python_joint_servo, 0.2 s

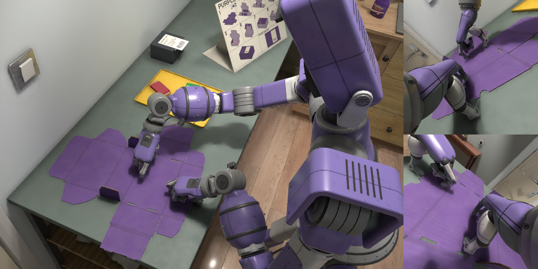R joints 58 21 -37 75 67 -75 -57, 517 -66 11, 2 0 -100, 15 99 0, 42, tips 12 8 117, 15 86 118, 6 44 74, -10 40 66. L joints 25 18 -52 121 -19 -82 51, 379 12 2, 15 -1 -99, -99 6 -15, 32, tips 15 -14 108, 16 -78 107, 6 -44 75, -10 -41 66. Torso joints 486. Base. Camera 265 603 994, 9 -66 -75, -97 -22 8
right.servo_j([1.007, 0.361, -0.649, 1.300, 1.169, -1.312, -0.992])
right.gripper.move(0.042)
right.move_thumb(0.012, 0.008, 0.117)
right.move_index(0.015, 0.086, 0.118)
right.move_middle(0.006, 0.044, 0.074)
right.move_ring(-0.010, 0.040, 0.066)
left.servo_j([0.440, 0.318, -0.908, 2.114, -0.330, -1.428, 0.895])
left.gripper.move(0.032)
left.move_thumb(0.015, -0.014, 0.108)
left.move_index(0.016, -0.078, 0.107)
left.move_middle(0.006, -0.044, 0.075)
left.move_ring(-0.010, -0.041, 0.066)
torso.move(0.486)
base.move(0.000, 0.000, 0.000)

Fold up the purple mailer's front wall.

right.servo_j([0.991, 0.355, -0.647, 1.264, 1.187, -1.298, -1.031])
right.move_thumb(0.018, 0.008, 0.118)
right.move_index(0.016, 0.086, 0.118)
left.servo_j([0.396, 0.347, -0.948, 2.132, -0.529, -1.306, 0.975])
left.gripper.move(0.029)
left.move_thumb(0.017, -0.017, 0.107)
left.move_ring(-0.010, -0.041, 0.067)
torso.move(0.485)
